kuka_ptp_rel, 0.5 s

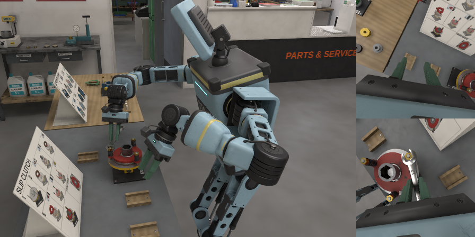R joints 95 32 -82 98 -96 72 -3, 509 -68 148, 14 34 -93, 93 -38 0, 18. L joints 109 78 -82 133 -109 86 66, 427 360 254, 51 11 -86, 20 -98 0, 45. Torso joints 489. Base. Camera 536 1187 855, -23 -87 -44, -97 24 2

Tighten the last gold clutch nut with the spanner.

R: PTP_REL {A1 1.54, A2 1.73, A3 1.41, A4 -2.44, A5 5.93, A6 4.45, A7 -16.14}
R: GRIP(0.4)
L: PTP_REL {A1 -0.03, A2 -0.01, A3 -0.01, A4 -0.09, A5 -0.01, A6 -0.05, A7 -0.06}
